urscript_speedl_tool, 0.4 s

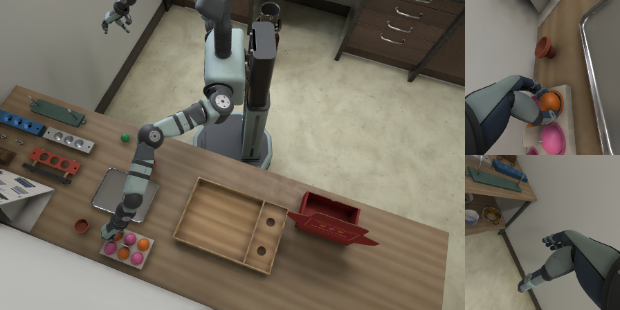R -507 1156 1114, 0 100 0, -100 0 -2, 81, tips 13 -10 103, 18 89 104, 3 90 105, -11 90 102. L -437 1320 229, 7 99 -16, 93 0 36, 33, tips 13 -16 105, 20 -62 106, 5 -61 105, -8 -35 49. Base. Camera 1354, 2 92 40, 100 -2 0

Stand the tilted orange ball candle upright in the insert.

speedl(in_tool([0.000, 0.000, 0.000, 0.00, 0.00, 0.00]), a=5) # right
rq_move(0) # right
set_thumb([0.000, 0.000, 0.000]) # right
set_index([0.000, 0.000, 0.000]) # right
set_middle([0.000, 0.000, 0.000]) # right
set_ring([0.000, 0.000, 0.000]) # right
speedl(in_tool([-0.008, -0.002, -0.043, 0.09, 0.49, -0.01]), a=5) # left
rq_move(196) # left
set_thumb([0.000, 0.000, 0.000]) # left
set_index([0.000, 0.000, 0.000]) # left
set_middle([0.000, 0.000, 0.000]) # left
set_ring([0.000, -0.002, -0.004]) # left
set_base([0.000, 0.000, 0.000])
